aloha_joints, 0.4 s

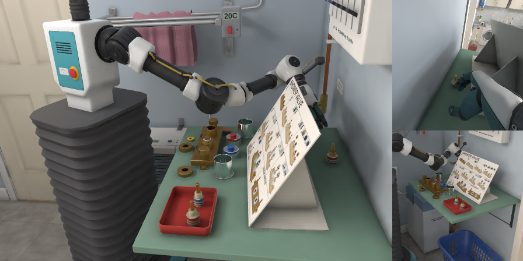R joints 22 55 64 3 -104 140, 311 -766 102, 16 -47 -87, -93 -36 3, 42, tips 14 18 125, 24 76 125, 7 75 125, -10 40 66, -22 39 60. Torso joints 337. Base. Camera -779 -1028 592, 73 53 -43, 56 -83 -7
[0.388, 0.955, 1.121, 0.050, -1.812, 2.442, 0.44, 0.014, 0.018, 0.125, 0.024, 0.076, 0.125, 0.007, 0.075, 0.125, -0.010, 0.040, 0.066, -0.022, 0.039, 0.060, 0.337, 0.000, 0.000, 0.000]

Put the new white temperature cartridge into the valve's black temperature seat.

[0.493, 1.019, 0.834, 0.109, -1.731, 2.388, 0.44, 0.015, 0.018, 0.125, 0.025, 0.076, 0.125, 0.007, 0.076, 0.126, -0.010, 0.040, 0.066, -0.021, 0.039, 0.060, 0.337, 0.000, 0.000, 0.000]
